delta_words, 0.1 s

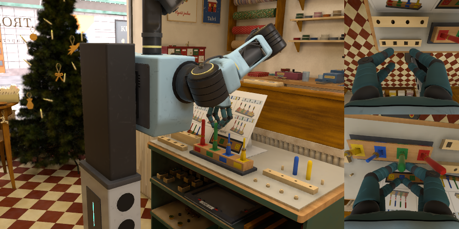R 202 325 1216, 0 100 0, -68 0 73, 12, tips 19 -14 130, 19 14 131, -19 8 128, -19 -8 128. L 19 287 1378, 0 100 -1, 61 -1 -79, 30, tips 18 23 131, 19 -23 131, -19 -23 131, -19 23 131. Base. Camera 481, 0 23 97, 100 -1 0

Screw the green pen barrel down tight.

R left 1 down 1 tipaway 0 close 12t500502500i501497499m500502500r500498500 L close 1t500501500i500500500m500500500r500500500
